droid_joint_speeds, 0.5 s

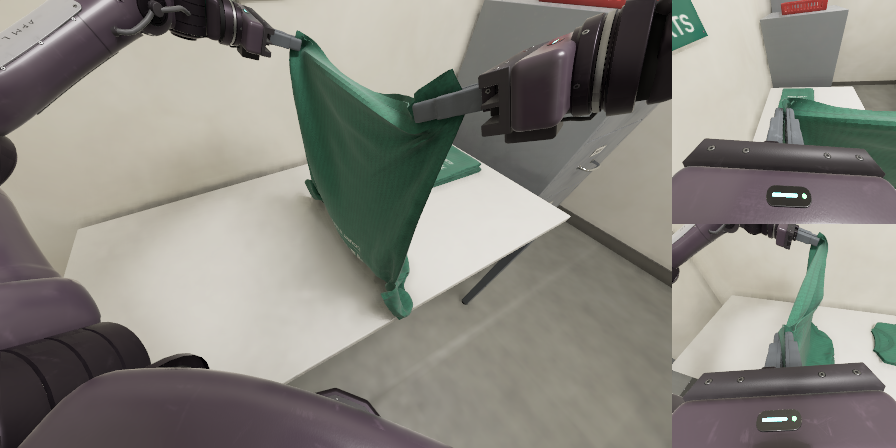R joints 133 57 -88 124 -42 21 -55, 424 11 504, 38 79 -47, 90 -43 0, 4. L joints 128 62 -109 78 -32 28 -96, 699 308 502, 77 -56 -32, -62 -76 -18, 3. Torso joints 705. Base. Head 18 48. Camera 130 26 614, 63 21 -75, 31 -95 0

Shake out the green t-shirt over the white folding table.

[-0.07, -0.09, -0.07, 0.29, 0.13, -0.30, 0.13, 0.95, 0.03, 0.30, -0.11, 0.21, -0.08, 0.05, -0.31, 0.95, 0.001, 0.000, 0.000, 0.000, 0.00, 0.00]
